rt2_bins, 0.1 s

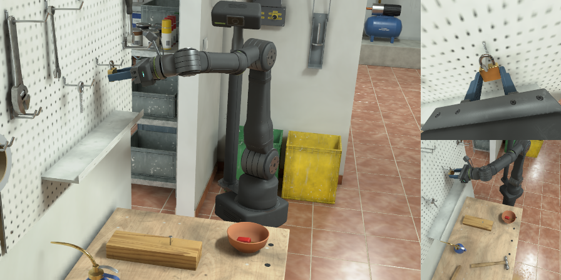R 26 -589 1420, -69 -68 -26, -70 71 2, 39. Camera 1522 -1299 1862, -76 54 -36, 57 82 4

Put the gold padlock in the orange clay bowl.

0 131 131 129 136 120 128 254
